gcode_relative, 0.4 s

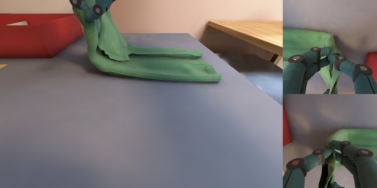R 556 88 938, 9 11 -99, 1 -99 -11, 0, tips 0 -5 142, 12 8 145, -12 8 145. L 439 88 922, 16 10 -98, 9 99 11, 0, tips 0 5 143, 12 -5 144, -12 -6 145. Base. Head 0 38. Camera 184 0 940, 79 0 -62, 0 -100 0

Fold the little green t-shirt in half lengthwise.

T1 G91 G1 X0.0 Y-28.0 Z19.4 A1.5 B-0.4 C0.5 S0.0
T2 G91 G1 X-0.4 Y-30.0 Z19.1 A1.3 B0.9 C3.3 S0.0
